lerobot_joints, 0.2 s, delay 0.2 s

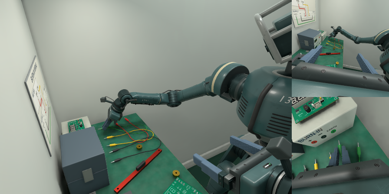R joints 32 49 -13 82 -139 73 16, 587 -490 47, 56 -14 -81, -24 -97 0, 10. L joints 40 37 -13 117 -70 72 -29, 408 87 299, 6 -98 -21, -100 -7 3, 110. Torso joints 382. Base. Camera 681 299 586, -36 -83 -43, -91 40 -2
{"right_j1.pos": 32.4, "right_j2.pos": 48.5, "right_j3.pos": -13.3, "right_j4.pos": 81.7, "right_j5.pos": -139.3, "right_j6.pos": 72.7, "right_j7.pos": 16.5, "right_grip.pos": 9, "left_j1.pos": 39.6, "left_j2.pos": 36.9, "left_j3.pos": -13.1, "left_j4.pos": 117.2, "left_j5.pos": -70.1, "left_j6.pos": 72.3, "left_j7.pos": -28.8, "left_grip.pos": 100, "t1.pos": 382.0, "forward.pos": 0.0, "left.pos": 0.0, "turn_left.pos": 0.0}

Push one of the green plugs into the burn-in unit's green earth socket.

{"right_j1.pos": 35.9, "right_j2.pos": 50.2, "right_j3.pos": -13.5, "right_j4.pos": 75.4, "right_j5.pos": -128.0, "right_j6.pos": 70.8, "right_j7.pos": -2.2, "right_grip.pos": 0, "left_j1.pos": 39.6, "left_j2.pos": 36.9, "left_j3.pos": -13.1, "left_j4.pos": 117.2, "left_j5.pos": -70.1, "left_j6.pos": 72.3, "left_j7.pos": -28.7, "left_grip.pos": 100, "t1.pos": 382.0, "forward.pos": -0.2, "left.pos": -0.1, "turn_left.pos": 0.0}
